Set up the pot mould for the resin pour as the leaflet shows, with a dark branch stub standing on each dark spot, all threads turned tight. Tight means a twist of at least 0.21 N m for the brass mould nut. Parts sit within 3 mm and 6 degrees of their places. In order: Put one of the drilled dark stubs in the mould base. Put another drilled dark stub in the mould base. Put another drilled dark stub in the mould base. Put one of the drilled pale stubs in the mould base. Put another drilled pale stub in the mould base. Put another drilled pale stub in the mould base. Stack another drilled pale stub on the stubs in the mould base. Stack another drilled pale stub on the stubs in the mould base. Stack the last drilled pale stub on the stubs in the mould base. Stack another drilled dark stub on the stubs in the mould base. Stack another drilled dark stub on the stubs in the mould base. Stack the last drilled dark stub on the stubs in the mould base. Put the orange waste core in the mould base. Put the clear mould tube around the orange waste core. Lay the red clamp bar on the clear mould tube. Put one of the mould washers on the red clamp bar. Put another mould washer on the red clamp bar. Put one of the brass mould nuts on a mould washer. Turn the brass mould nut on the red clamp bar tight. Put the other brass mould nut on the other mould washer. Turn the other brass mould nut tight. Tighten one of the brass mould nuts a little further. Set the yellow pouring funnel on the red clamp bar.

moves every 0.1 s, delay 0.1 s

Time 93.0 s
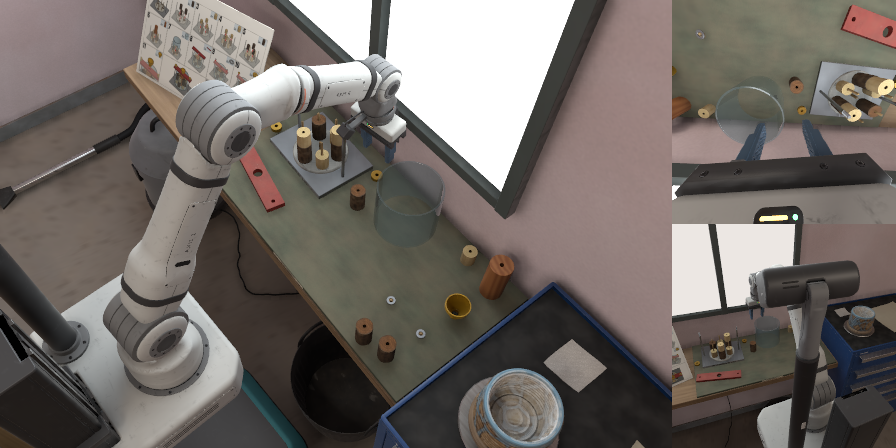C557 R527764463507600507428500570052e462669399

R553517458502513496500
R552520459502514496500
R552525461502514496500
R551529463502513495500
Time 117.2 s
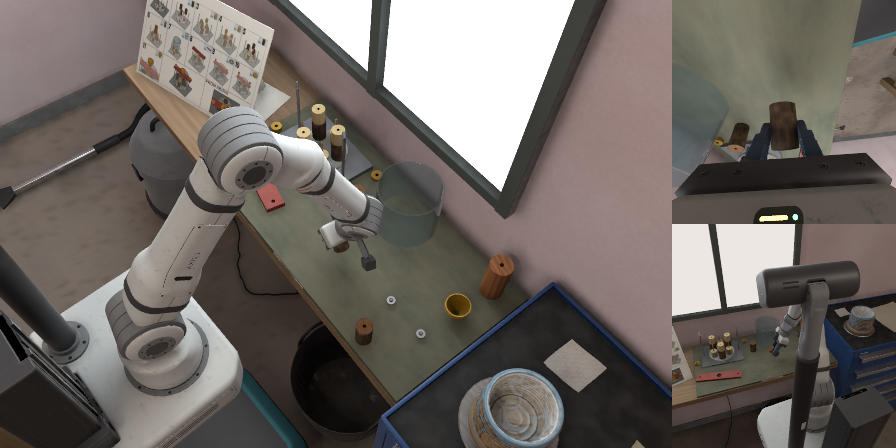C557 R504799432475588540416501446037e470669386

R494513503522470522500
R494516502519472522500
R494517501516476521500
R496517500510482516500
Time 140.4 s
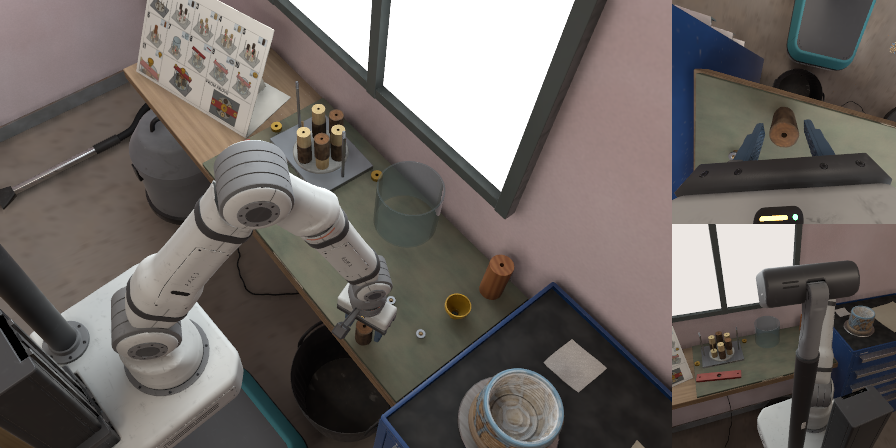C557 R518809379499600500416499554055e476669371

R500500500500500500494
hold
R500500500500500500494
hold
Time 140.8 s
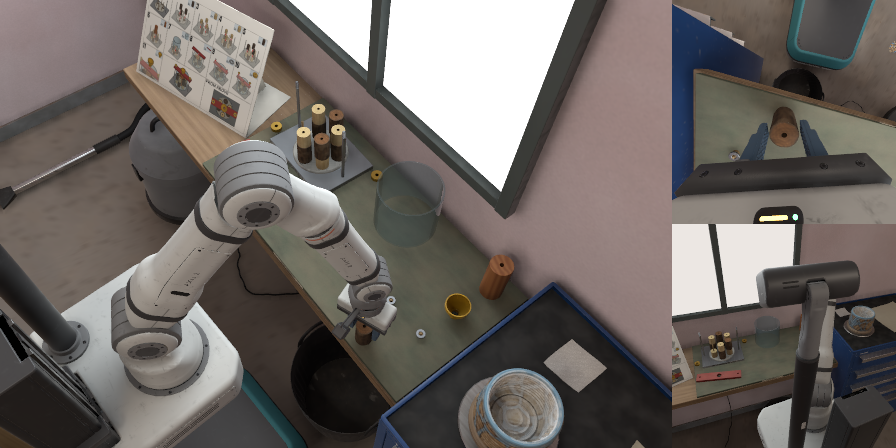C557 R518809379499600500416499554041e475669371

R500500500500500500494
hold
hold
R500495501
R501485504500500500494
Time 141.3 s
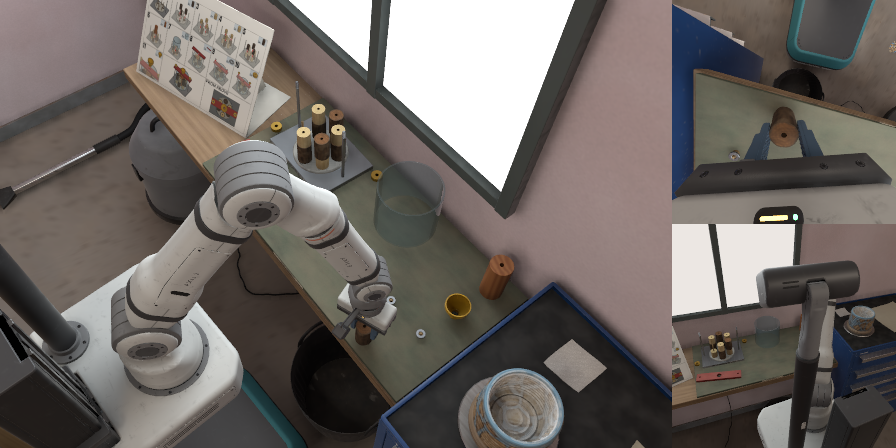C557 R518809379499600500416499554037e476669371

R499475515
R495470531
R490470547
R485472557
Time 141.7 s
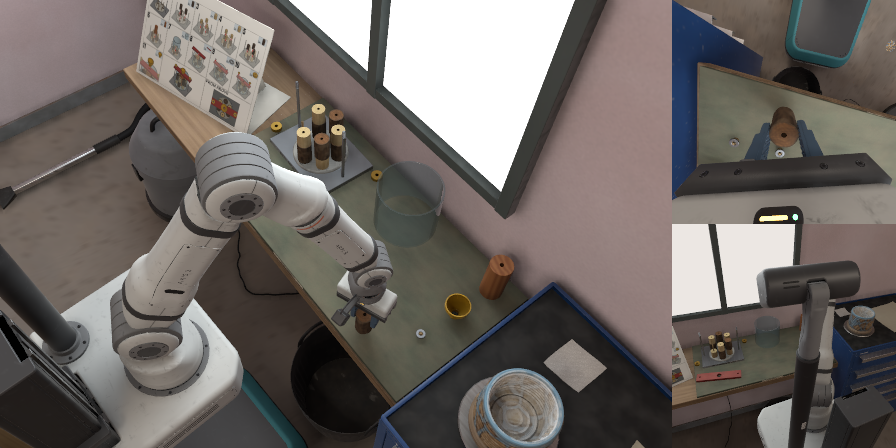C557 R518803383499600500416500554037e469665373

R481475562500500500500
R479477563
R479479564
R478481564
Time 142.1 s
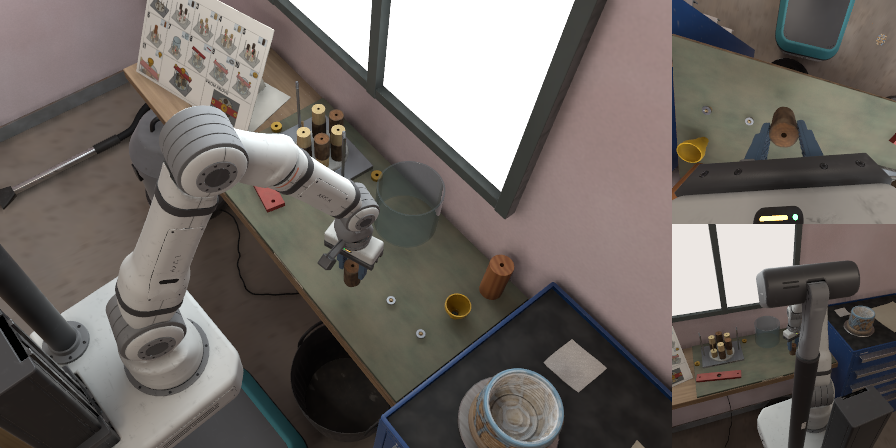C557 R511791409500600499416501554037e458661381

R478482564
R477483565
R478484565
R478485565
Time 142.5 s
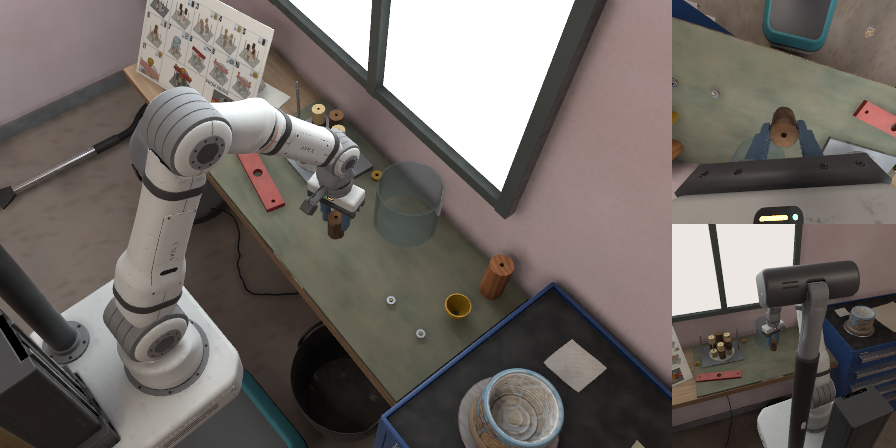C557 R503783434500600499416501554037e452661389

R478486566
R478487566
R479488566
R480489566
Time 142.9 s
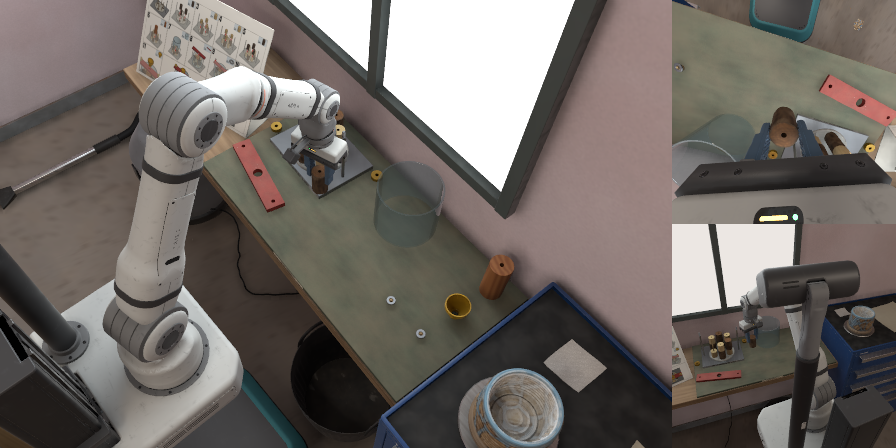C557 R495778457500600498416501554037e450665400

R481490567
R481492567
R484494566
R487498563
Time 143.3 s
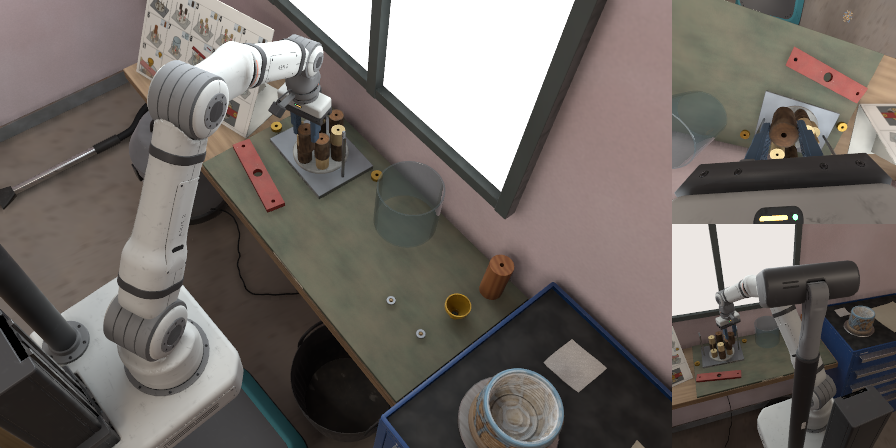C557 R487773487500600498416501554037e449672415

R493503554
R499510541
R503514524
R503517510
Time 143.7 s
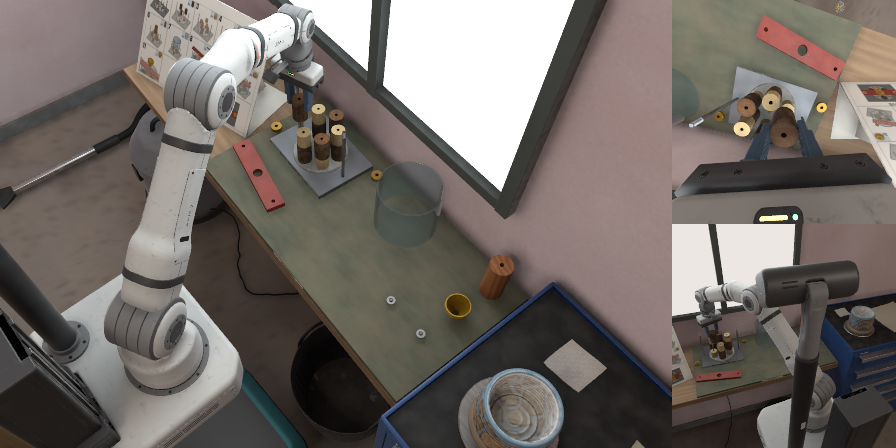C557 R484774509500600498416501554037e449685429

R501513503
R500507499
hold
hold
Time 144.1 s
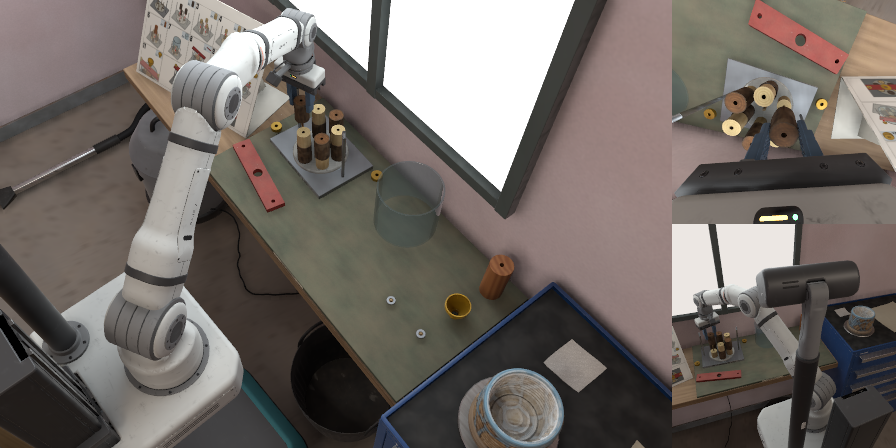C557 R484780512500600499416501554037e450688432

hold
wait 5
R500505501
R500510501
R500512501
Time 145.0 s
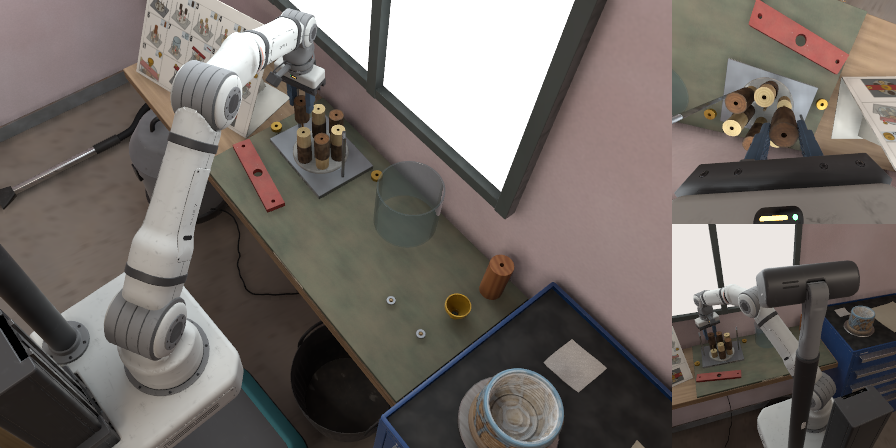C557 R485780511500600499416501554037e451688432

R500511500
R499515499
R500522500
R500524500
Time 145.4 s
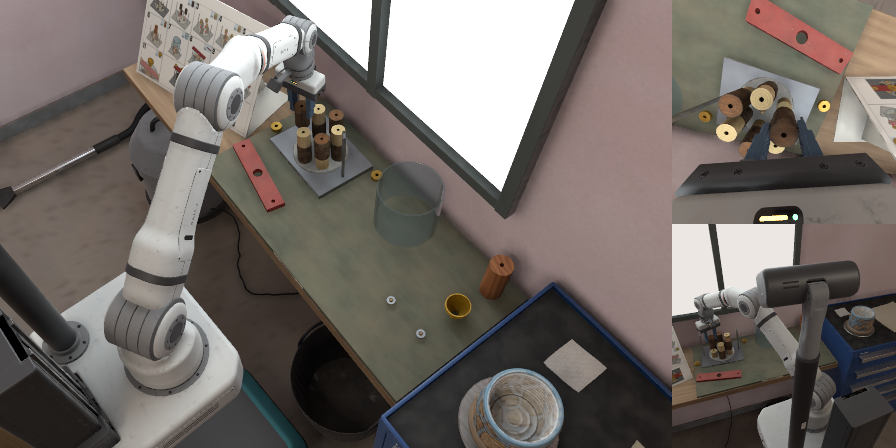C557 R485785512500600499416501554037e451690434

R500520500
R500513499
R500507500
hold
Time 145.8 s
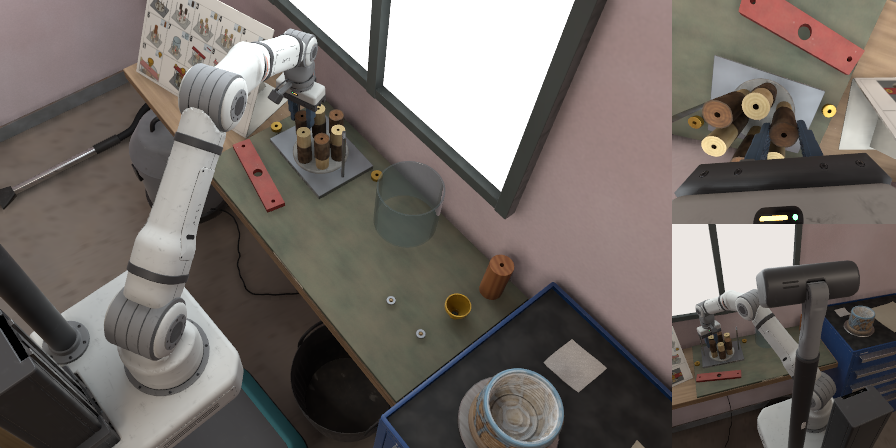C557 R484794512500600499416501554037e452693436

hold
R500501500500500500533
hold
hold
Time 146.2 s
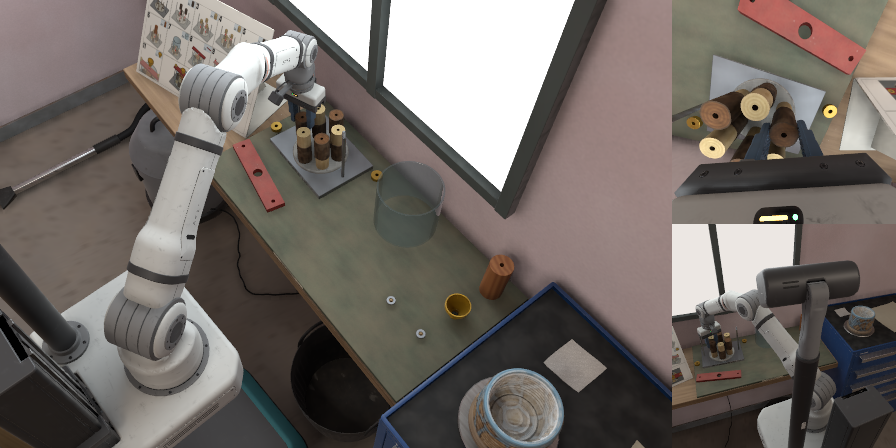C557 R485794512500600499416501554037e452694436

hold
hold
hold
hold
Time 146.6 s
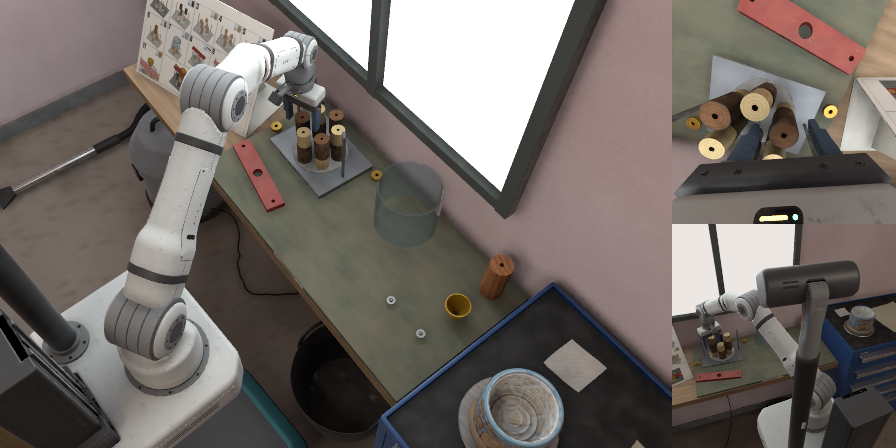C557 R485794512500600499416501554070e452694436

hold
R499497500
R499487500
R500475500
R502462498
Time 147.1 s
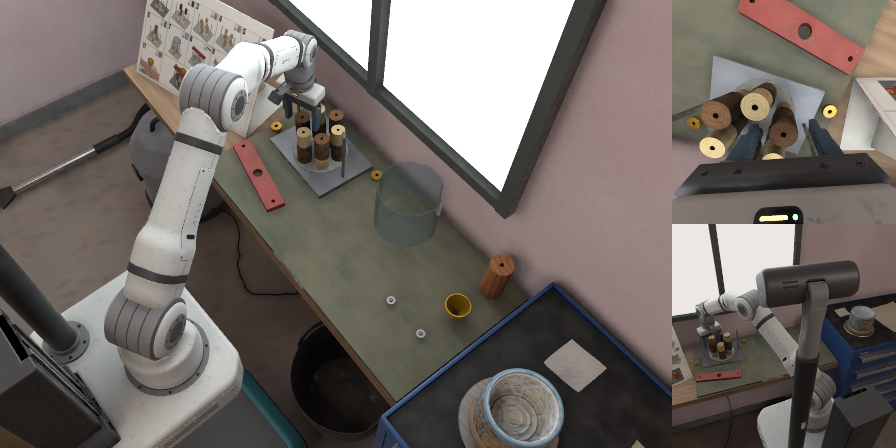C557 R484793512500600499416501554070e452693436

R506455494
R517456481
R528463467
R537472453
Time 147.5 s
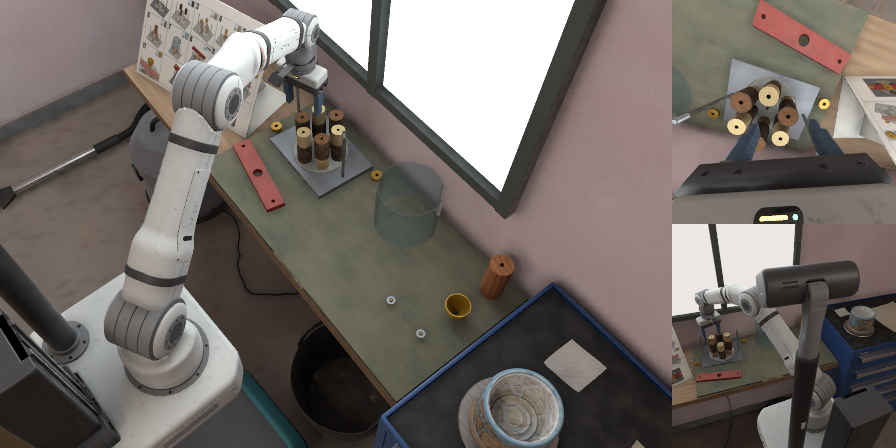C557 R487777509501600499416501554070e451686430

R539478447500501500500
R541484444500502500500
R542488444501503499500
R544493444501504499500
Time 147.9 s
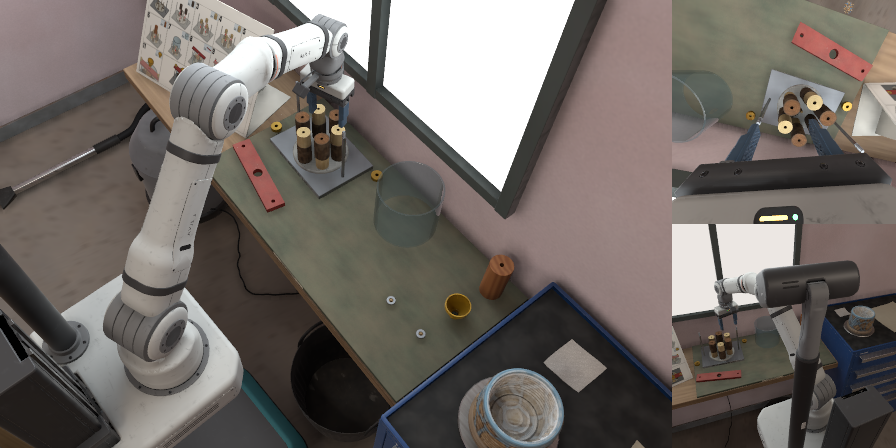C557 R502767489500600500417500555070e455676416

R545496445501504499500
R546499446501504498500
R547501446501504498500
R548503447501504498500
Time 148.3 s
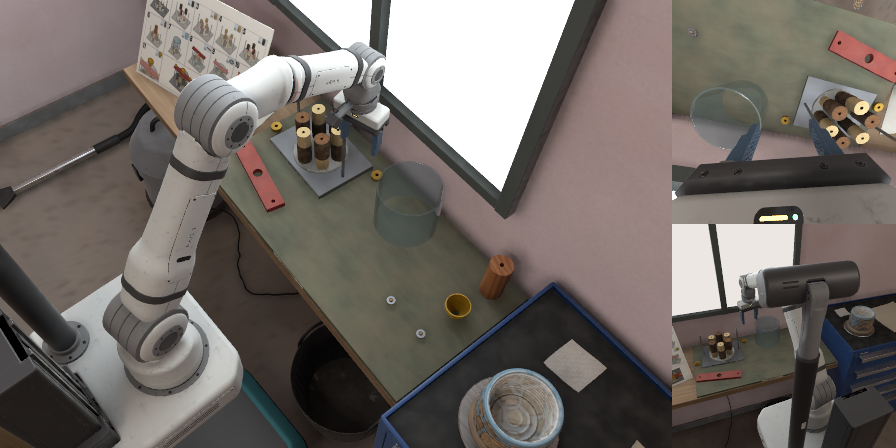C557 R517765469501600502419500559070e460671403

R549505448502504499500
R550507450502504498500
R551508451501505498500
R552509453501505498500
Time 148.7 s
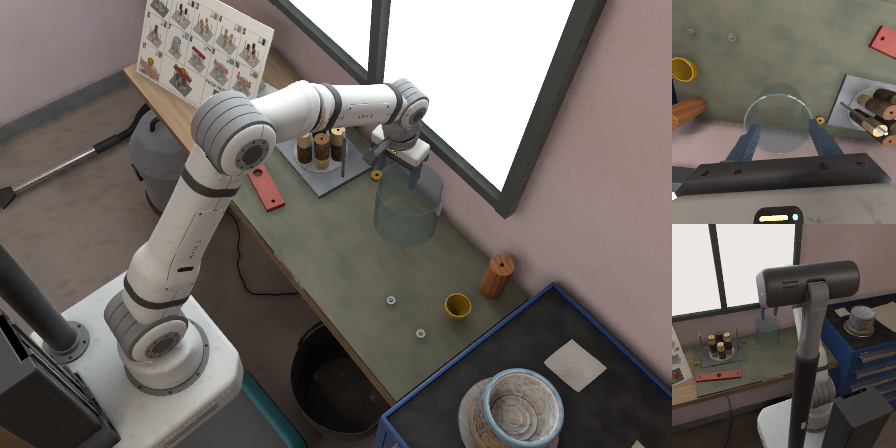C557 R539767446503600505423500564070e468670394

R554511454501504498500
R554513456502504498500
R555514457502504498500
R556516459501505498500
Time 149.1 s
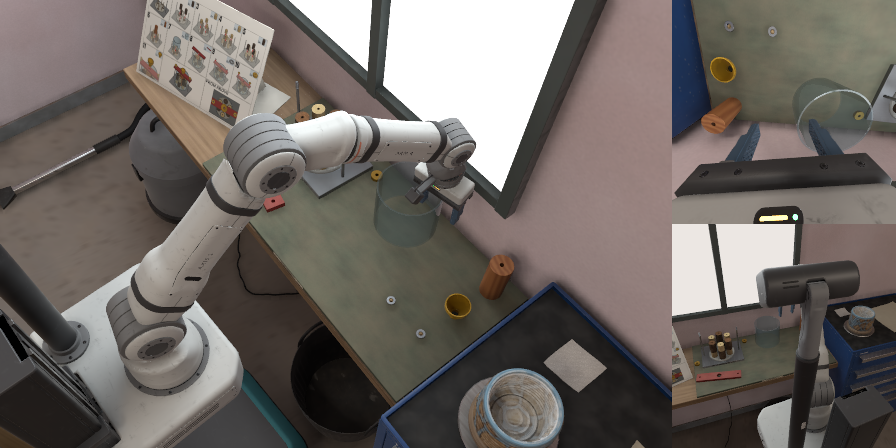C557 R560771427506600507427500568070e479676388

R556517461501505498500
R551517467501504498500
R543516474501503498500
R530514483
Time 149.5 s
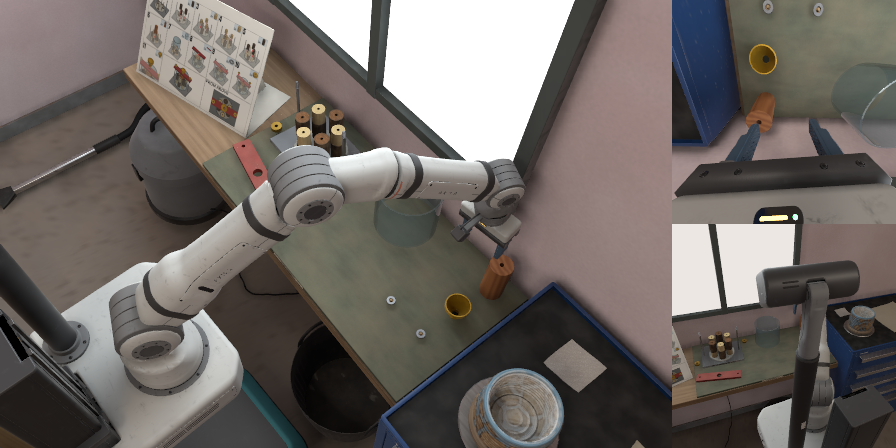C557 R582778412508599508432499573070e494687382

R519511491
R509506497
R503502499
hold
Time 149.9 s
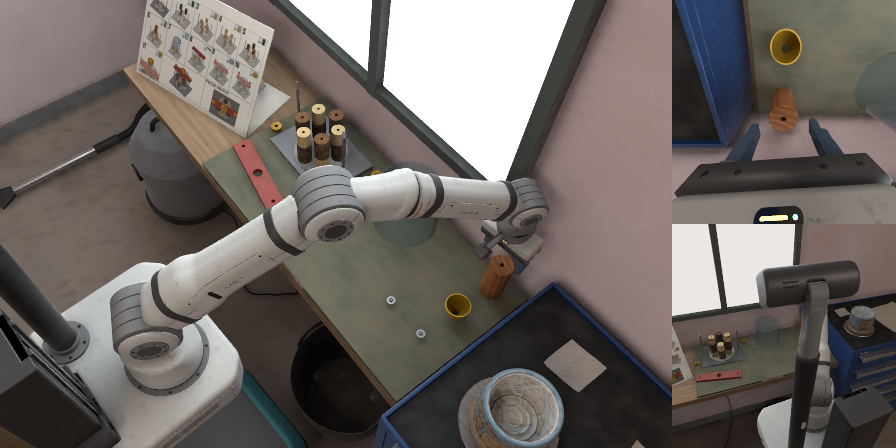C557 R591783407509599508432500574070e500694381

hold
hold
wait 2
R501510501
R502521502
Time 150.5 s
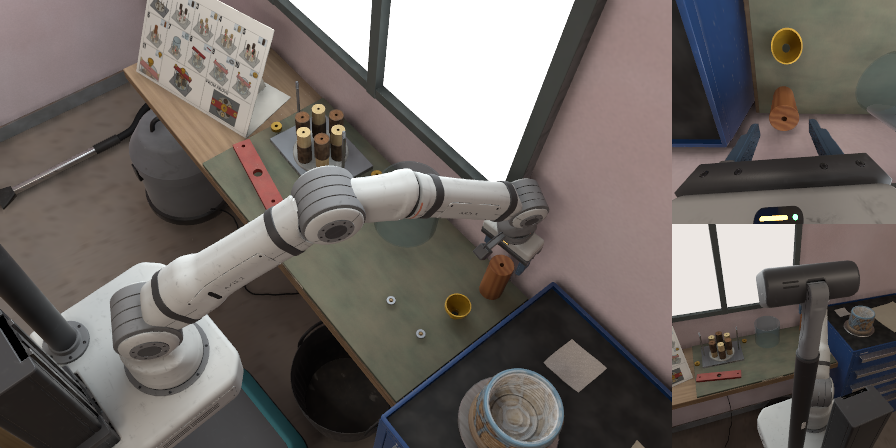C557 R591783407509599508433500574070e500694381

R502526502
R502521502
R501513501501501499500
R501507501
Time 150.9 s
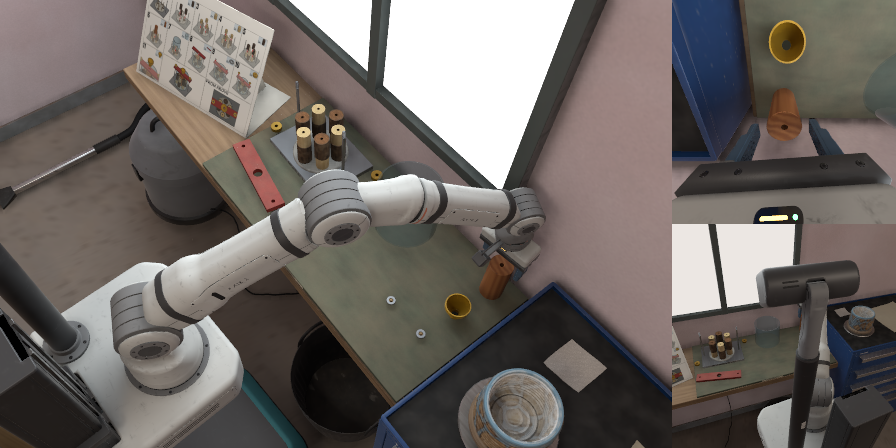C557 R592790407509599508432500574070e503698382

R500502500
hold
hold
hold
R500500500500500500460
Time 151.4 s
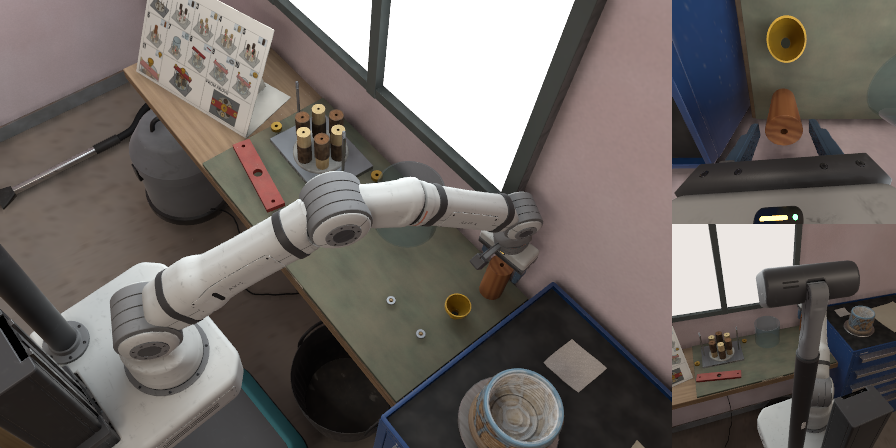C557 R592793408510599509433500574070e503699382

R500500500500500500460
R500500500500500500460
R500499500500500500460
R500499500500500500460
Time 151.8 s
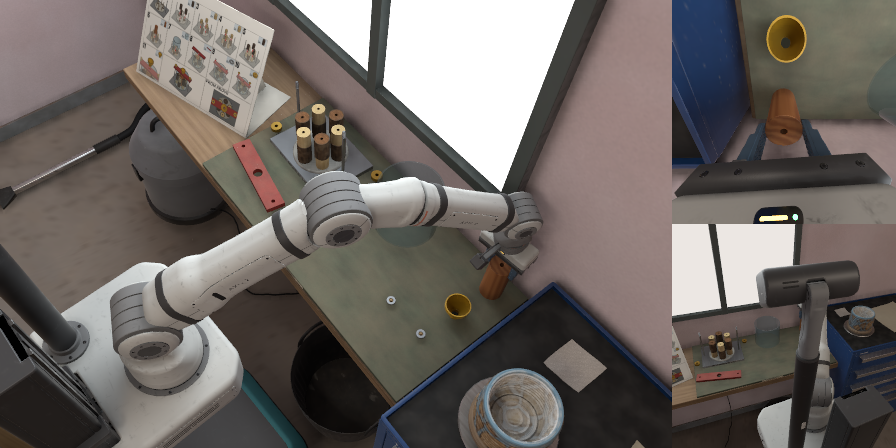C557 R592793408510599509433500574049e503699382

R499500500500500500490
R499493499500500500490
R499482499500500500490
R492467499
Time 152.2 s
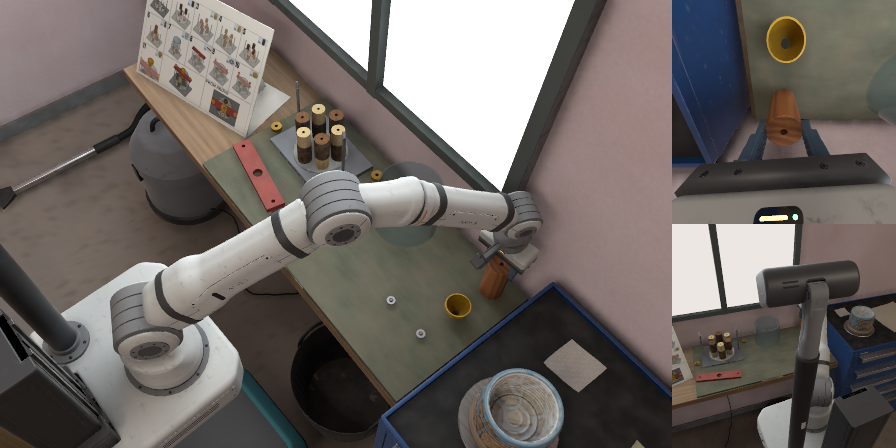C557 R592792408510599509433500574048e503698382

R478455501
R463449507
R453450513
R448457520
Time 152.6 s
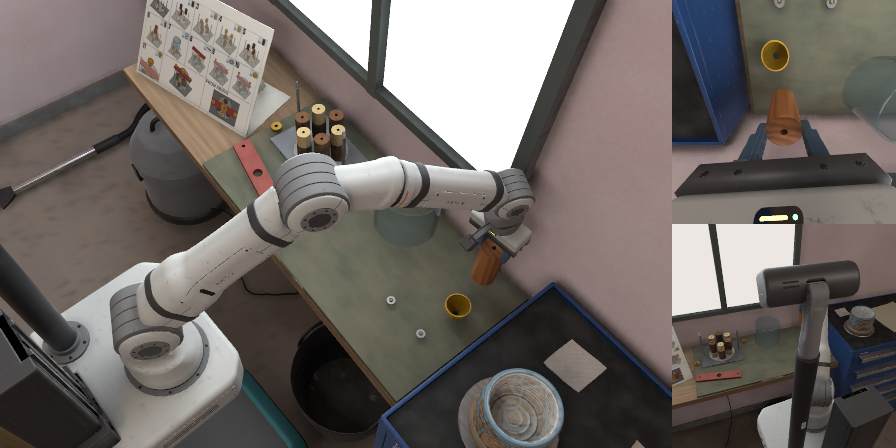C557 R584777408510599509433500574048e494687381

R445462524
R444465529
R444467533
R445471537
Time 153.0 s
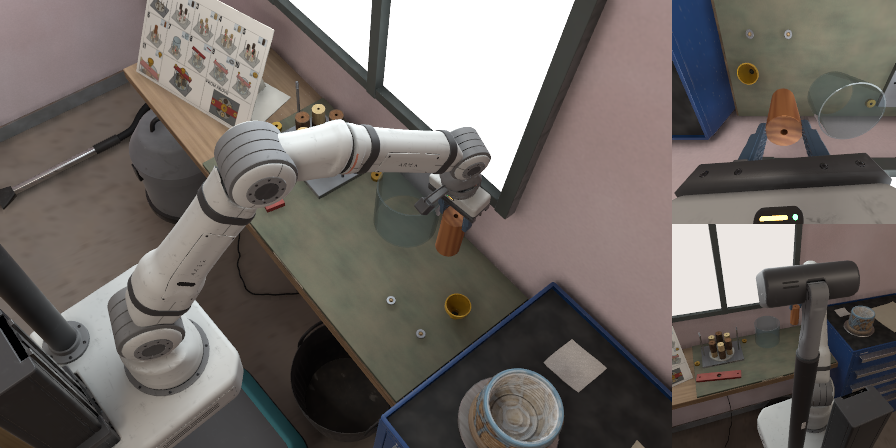C557 R560760419511599509433501574048e475671382

R446474540
R447476544
R449477547
R451480549
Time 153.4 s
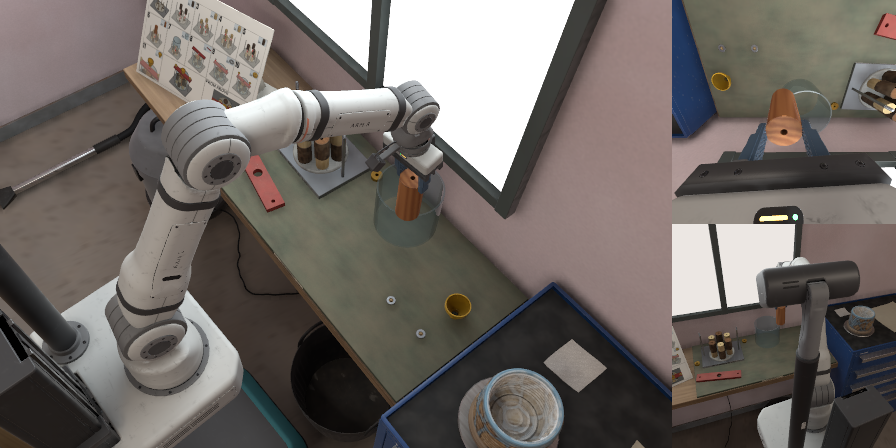C557 R539749435511599508433501574048e460663384

R454483551
R456485554
R457488557
R460491560
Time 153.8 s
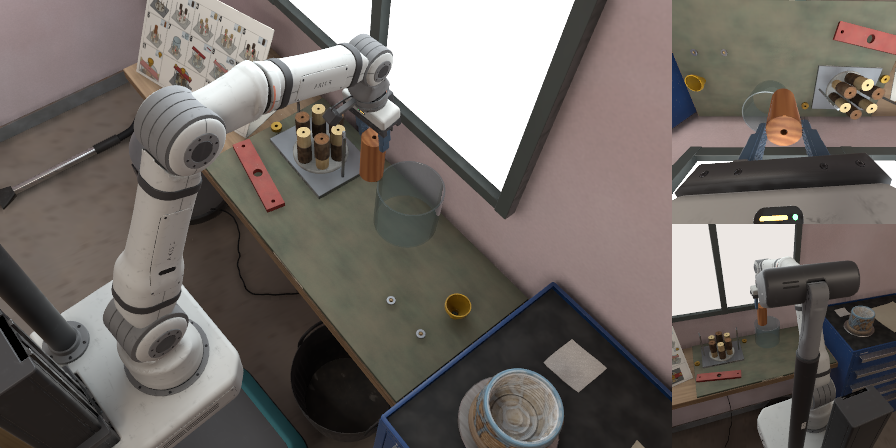C557 R521743456511599508433501575048e451661388

R463494561
R466498563
R468503564
R470510563
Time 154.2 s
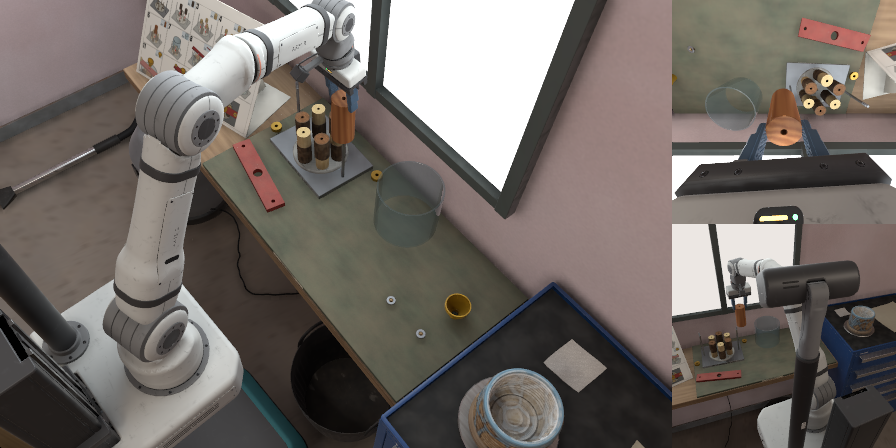C557 R508741477511599508433501575048e449664399

R474518562
R479527551
R485535536
R491535518
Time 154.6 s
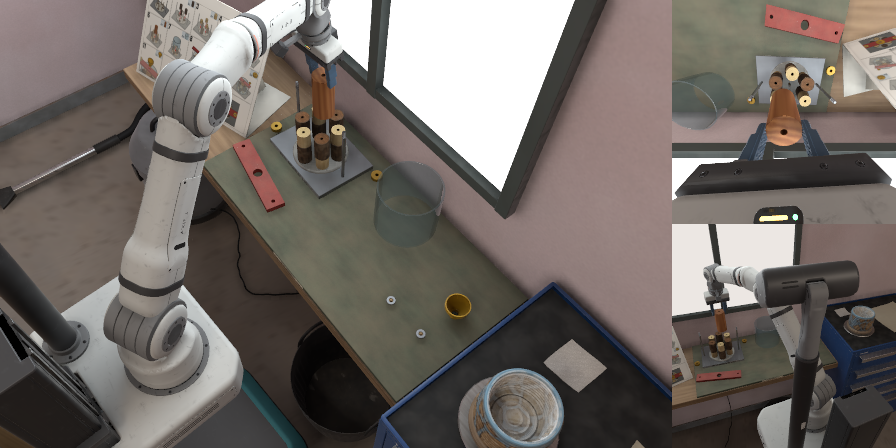C557 R497749503511599508433501575048e449673416

R496528506
R499517501
hold
R500501499
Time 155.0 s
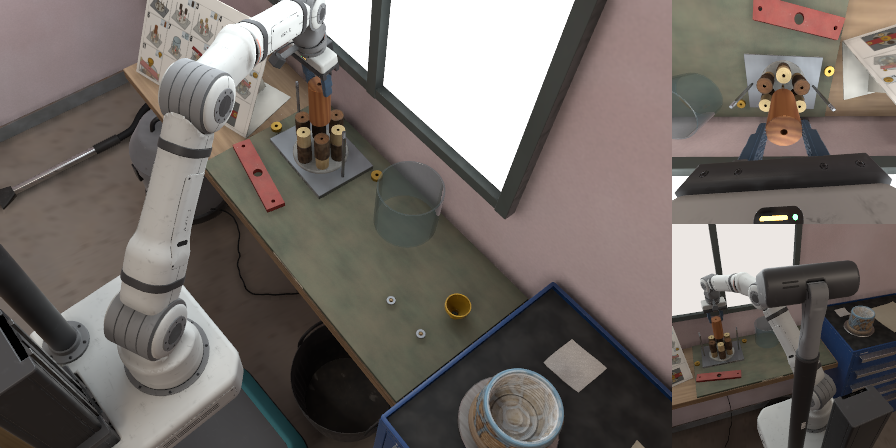C557 R496759507511599509433501574048e450677421

hold
hold
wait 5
R500504500
R500510499501499499500
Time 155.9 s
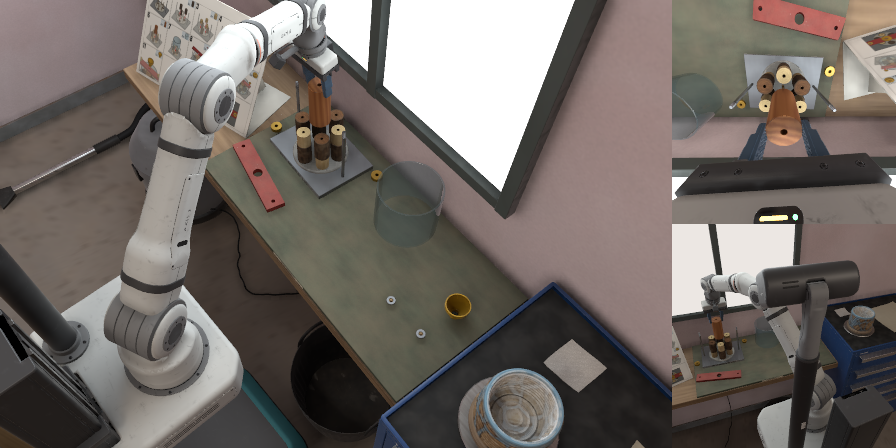C557 R496759506511599509433501574048e450677421

R500514499
R500515499
R499522500
R500529500
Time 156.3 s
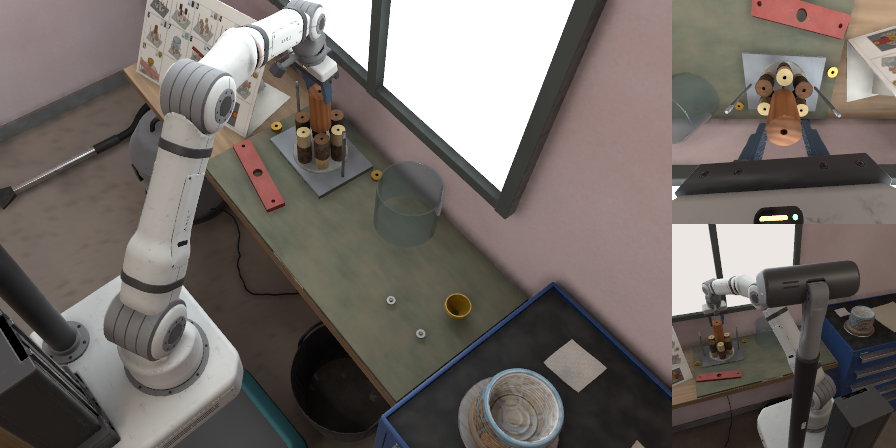C557 R496765506512599510433501574048e450678421

R500532500
R500529500
R500522499
R499516499
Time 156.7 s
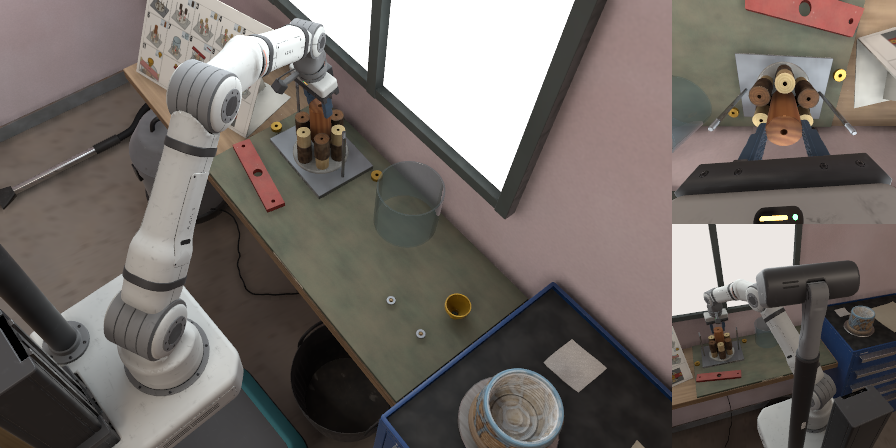C557 R496776506512599510433501574048e451681424

R500511500
R500512500
R500515500
R500517499
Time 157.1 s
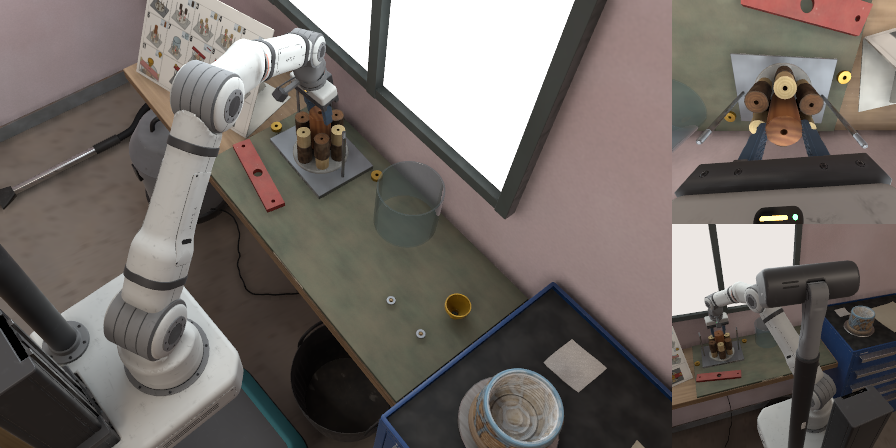C557 R496783506511599510433501574048e452683426

R500513500
R500508500
hold
hold
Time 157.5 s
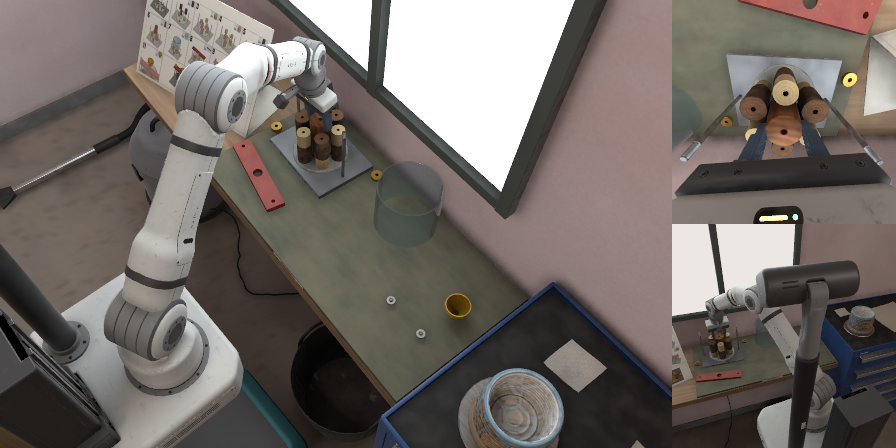C557 R496788506511599510433501574048e453685428

R500500500500500500518
hold
hold
hold
hold
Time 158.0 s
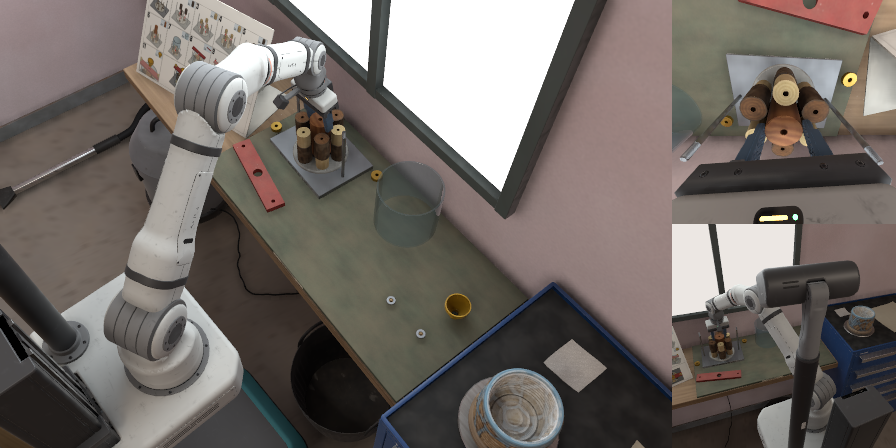C557 R496788506511599510433501574057e453685428

hold
R500498499
R500490499
R502479498
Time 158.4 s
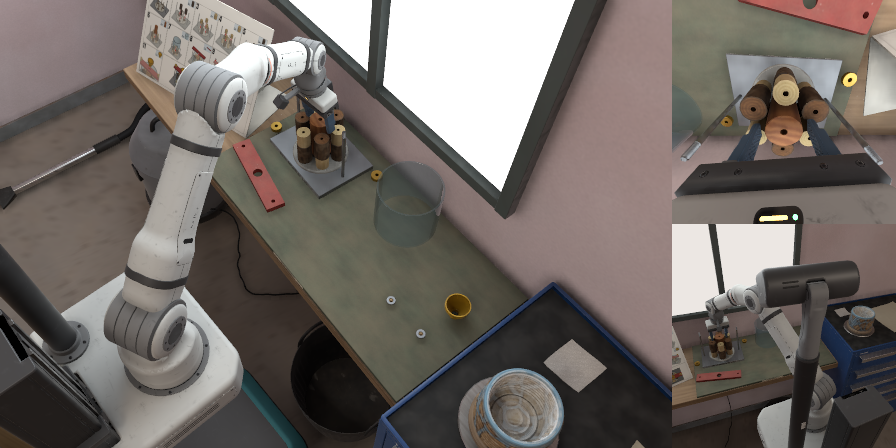C557 R496787506511599510432501574066e453685428

R512466494
R525461487
R539467478499500502500
R548479471497500503500
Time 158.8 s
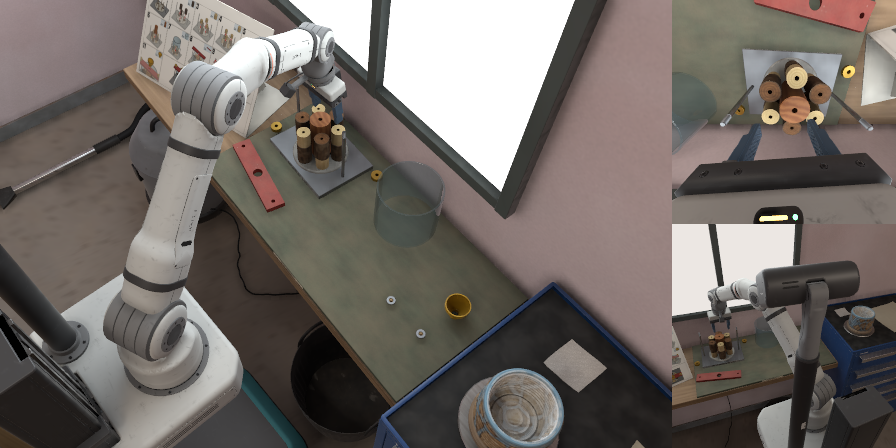C557 R502775503511599510432501574066e454681423

R552493465496500504500
R552502461496500504500
R549509458496500504500
R545512456495500504500
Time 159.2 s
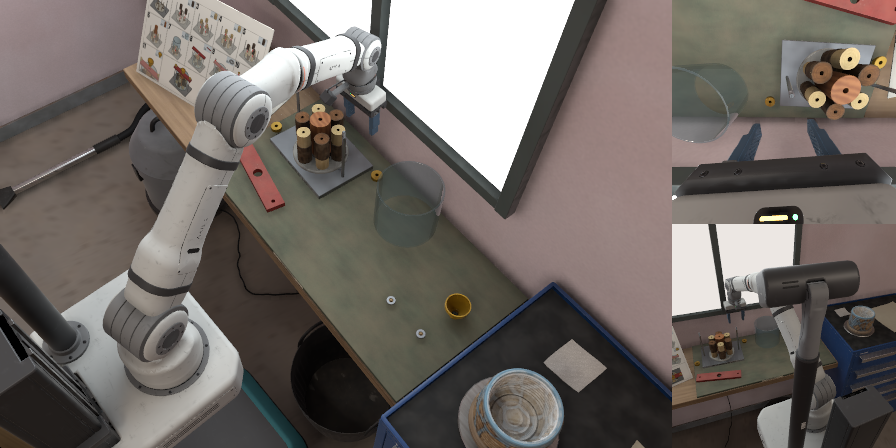C557 R522772489506600505432500574066e463682418

R534513458496500504500
R522511462496500503500
R509508470
R501505480
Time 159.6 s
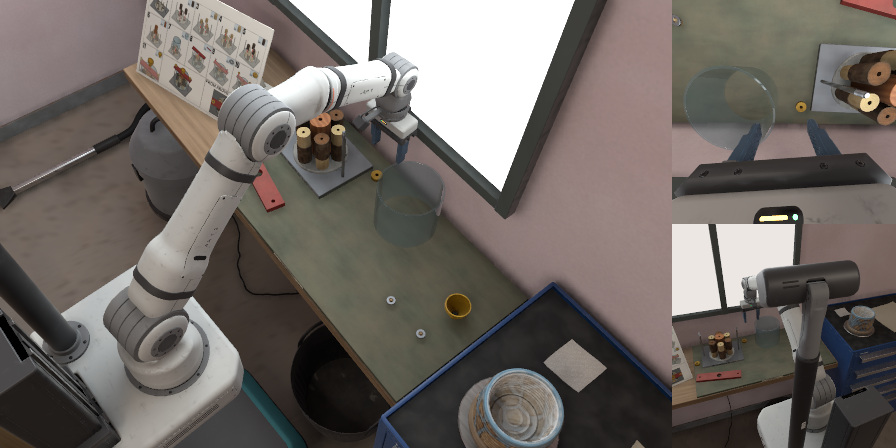C557 R534777472500600500432500574066e472684413

R498503490
hold
hold
hold
